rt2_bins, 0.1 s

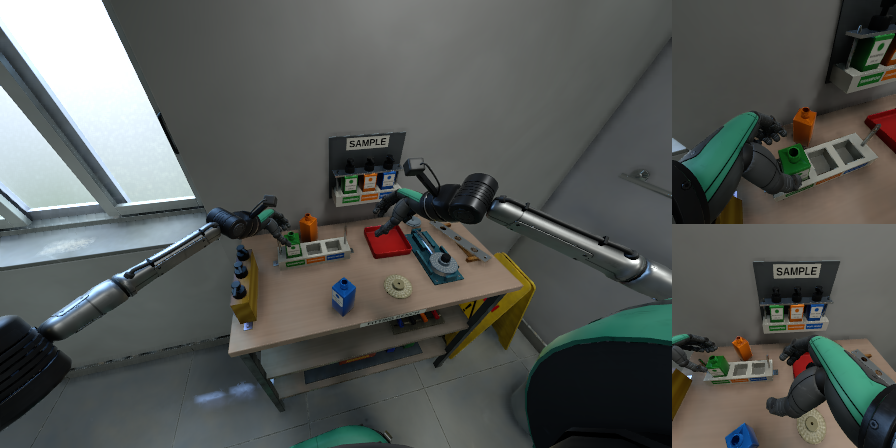R 468 -247 254, 25 52 -82, 91 -43 0, 61, tips 15 8 124, 24 85 125, 6 85 125, -10 41 66, -22 39 60. L 625 -27 126, -1 -53 -85, -100 6 -2, 64, tips 15 -7 125, 21 -86 126, 4 -86 126, -13 -87 122, -28 -89 109. Base. Camera 102 -25 600, 72 -22 -65, -28 -96 1

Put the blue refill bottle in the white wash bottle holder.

0 128 128 128 128 128 128 92 128 128 128 128 128 128 128 128 128 128 128 128 128 128 128 128 132 136 128 128 128 85 128 128 128 128 128 128 128 128 128 128 128 128 128 128 128 128 128 128
